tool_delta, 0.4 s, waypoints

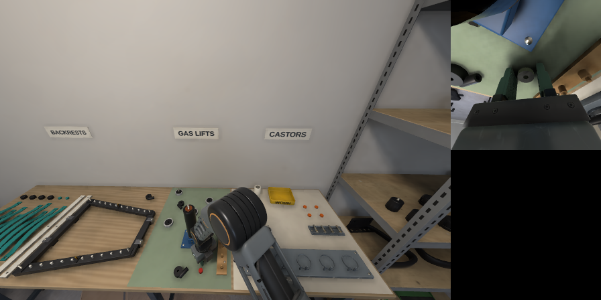R -90 752 352, 0 100 1, 79 0 62, 38. Base. Camera 766, 0 49 87, 100 0 0

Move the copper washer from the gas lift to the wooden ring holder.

R504500351500500548500 B500500500
